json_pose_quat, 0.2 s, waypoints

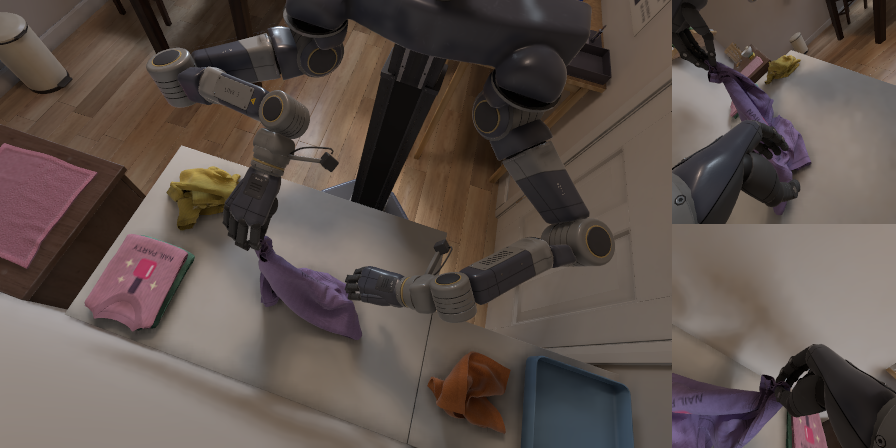R 494 -151 1043, 34 0 -94, 94 0 34, 2, tips 16 42 122, 21 59 124, 4 60 124, -13 56 122, -27 58 110. L 455 96 891, 0 -4 -100, 0 100 -4, 46, tips 15 -17 124, 21 -78 125, 4 -79 125, -13 -80 122, -28 -82 110. Base. Camera 657 34 1615, -41 -9 -91, -37 92 7
{"right": {"position": [0.494, -0.151, 1.043], "rotation": [0.123, 0.696, 0.696, 0.123], "gripper": 0.002, "thumb": [0.016, 0.042, 0.122], "index": [0.021, 0.059, 0.124], "middle": [0.004, 0.060, 0.124], "ring": [-0.013, 0.056, 0.122], "little": [-0.027, 0.058, 0.110]}, "left": {"position": [0.455, 0.096, 0.891], "rotation": [0.002, 0.000, -1.000, 0.019], "gripper": 0.046, "thumb": [0.015, -0.017, 0.124], "index": [0.021, -0.078, 0.125], "middle": [0.004, -0.079, 0.125], "ring": [-0.013, -0.080, 0.122], "little": [-0.028, -0.082, 0.110]}, "base": [0.000, 0.000, 0.000]}

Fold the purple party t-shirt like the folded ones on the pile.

{"right": {"gripper": 0.001, "thumb": [0.016, 0.046, 0.121], "index": [0.021, 0.056, 0.123], "middle": [0.004, 0.059, 0.124], "ring": [-0.013, 0.057, 0.122]}, "left": {"position": [0.455, 0.063, 0.870], "rotation": [-0.001, -0.001, -1.000, 0.011], "gripper": 0.048, "thumb": [0.015, -0.015, 0.124], "middle": [0.004, -0.078, 0.125], "ring": [-0.013, -0.079, 0.122], "little": [-0.028, -0.081, 0.109]}}
